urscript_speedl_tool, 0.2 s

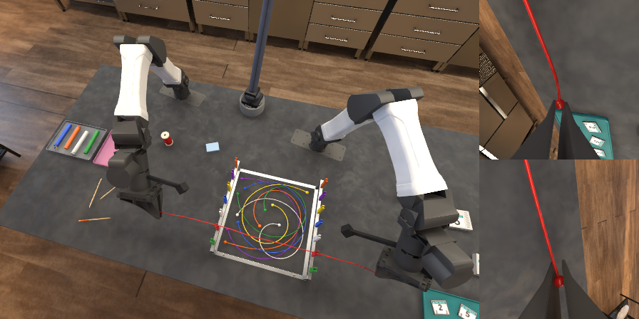R -249 699 168, -6 79 -61, -15 -62 -77, 7. L 336 695 18, 11 86 -50, 67 31 68, 8. Camera 820, -2 90 44, 100 2 0

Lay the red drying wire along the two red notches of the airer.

speedl(in_tool([-0.005, -0.039, 0.049, 0.00, -0.01, 0.00]), a=5) # right
rq_move(243) # right
speedl(in_tool([0.023, 0.017, 0.040, -0.01, 0.01, 0.00]), a=5) # left
rq_move(240) # left
